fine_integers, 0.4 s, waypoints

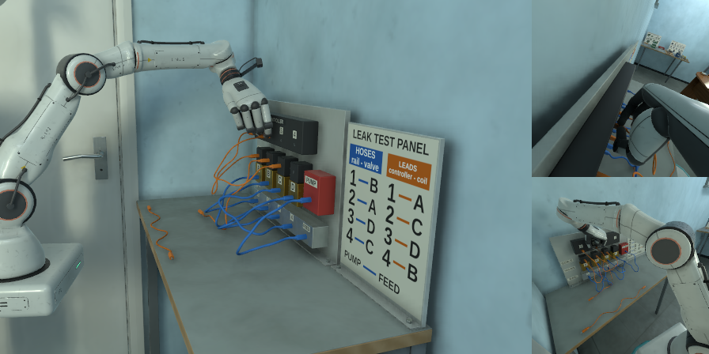R 709 200 264, 31 7 -95, 23 -97 0, 0, tips 21 54 154, 26 76 158, 9 64 89, -14 60 80, -31 59 72. Base. Camera 545 -1131 436, 12 97 -21, 99 -12 2
70897,20009,26407,-30459,-3566,-5015,0,2121,5360,15383,2610,7644,15772,946,6400,8908,-1414,6038,7994,-3110,5889,7220,0,0,0

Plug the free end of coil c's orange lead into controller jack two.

70674,19835,26407,-30457,-3624,-5047,0,2881,7955,13807,3231,5010,13850,944,6411,8915,-1428,5991,8011,-3021,5842,7257,-16,-58,-1
